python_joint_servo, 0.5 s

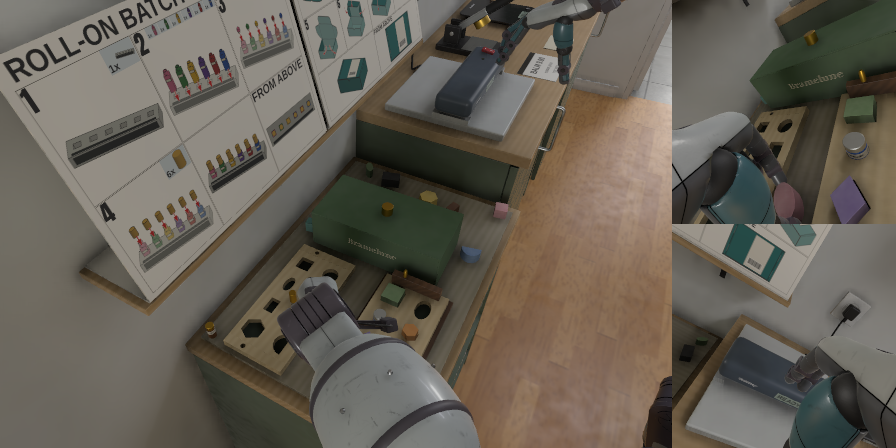R joints 94 74 -94 121 45 -56 63, 631 -346 284, 4 0 -100, 100 -2 4, 119, tips 21 -14 152, 30 130 154, 6 130 155. L joints 41 54 -45 87 76 -41 -28, 677 345 40, 3 -3 -100, -75 66 -4, 23, tips 21 -27 153, 22 -87 154, 9 -55 79. Torso joints 535. Camera 357 695 783, 45 -55 -70, -79 -62 -2
right.servo_j([1.632, 1.298, -1.649, 2.114, 0.783, -0.977, 1.097])
right.gripper.move(0.119)
right.move_thumb(0.021, -0.014, 0.152)
right.move_index(0.030, 0.130, 0.154)
right.move_middle(0.006, 0.130, 0.155)
left.servo_j([0.720, 0.938, -0.781, 1.527, 1.322, -0.720, -0.485])
left.gripper.move(0.023)
left.move_thumb(0.021, -0.027, 0.153)
left.move_index(0.022, -0.087, 0.154)
left.move_middle(0.009, -0.055, 0.079)
torso.move(0.535)

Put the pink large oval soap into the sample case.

left.servo_j([0.717, 0.934, -0.782, 1.520, 1.323, -0.716, -0.491])
left.gripper.move(0.025)
left.move_thumb(0.021, -0.026, 0.153)
left.move_index(0.022, -0.088, 0.154)
